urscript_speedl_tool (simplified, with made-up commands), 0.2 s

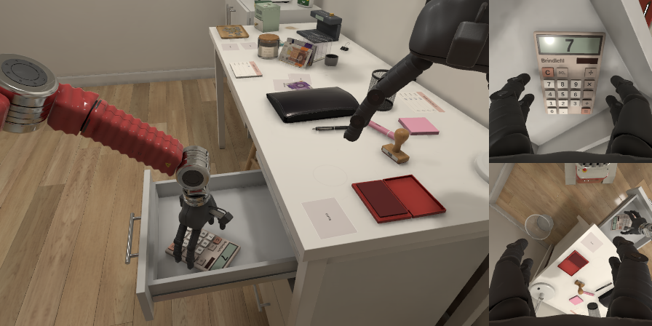R 196 189 286, 0 100 0, -83 0 55, 126, tips 18 -74 147, 18 74 147, -18 74 147, -18 -74 147. L -103 656 536, 0 100 0, -50 0 -87, 124, tips 18 70 147, 18 -70 147, -18 -70 146, -18 70 147. Camera 1191, 1 60 80, 100 -1 0

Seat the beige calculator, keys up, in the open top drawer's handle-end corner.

right: speedl(in_tool([0.000, 0.000, 0.000, 0.00, 0.00, 0.00]), a=5)
right: rq_move(0)
right: set_thumb([0.000, 0.000, 0.000])
right: set_index([0.000, 0.000, 0.000])
right: set_middle([0.000, 0.000, 0.000])
right: set_ring([0.000, 0.000, 0.000])
left: speedl(in_tool([-0.002, -0.002, 0.003, 0.00, 0.00, 0.00]), a=5)
left: rq_move(4)
left: set_thumb([0.000, 0.000, 0.000])
left: set_index([0.000, 0.000, 0.000])
left: set_middle([0.000, 0.000, 0.000])
left: set_ring([0.000, 0.000, 0.000])
